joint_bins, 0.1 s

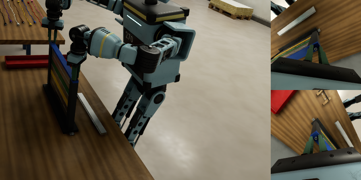R joints 115 38 -105 92 -79 83 168, 500 -213 323, -1 0 -100, -90 43 1, 18. L joints 103 41 -88 94 91 -92 -169, 498 221 322, 0 0 -100, 67 74 0, 18. Torso joints 504. Base. Camera 889 1297 946, -49 -72 -49, -87 46 20

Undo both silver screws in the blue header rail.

131 128 125 129 129 127 93 16 129 128 128 128 128 128 163 16 127 128 128 128
